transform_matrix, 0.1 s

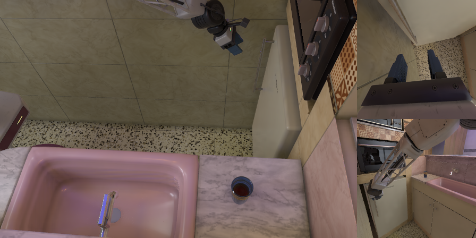R 1007 535 87, 62 6 -78, 10 -99 1, 45. Camera 1078 -391 1011, -19 50 -84, 96 25 -7
matrix: 0.774 0.101 0.625 1.007 0.082 -0.995 0.059 0.535 0.627 0.005 -0.779 0.087; gripper: 0.045

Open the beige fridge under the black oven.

matrix: 0.770 0.087 0.632 1.049 0.067 -0.996 0.055 0.550 0.635 0.000 -0.773 0.068
